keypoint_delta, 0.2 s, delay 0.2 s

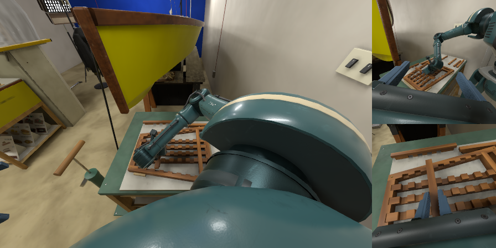R -140 538 403, 7 65 76, 99 -11 1, 19. L -391 277 91, 78 7 62, 60 21 -77, 110. Base. Head -53 43. Camera 612, 0 69 73, 100 0 0

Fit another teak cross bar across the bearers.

R499503499519498501482503500
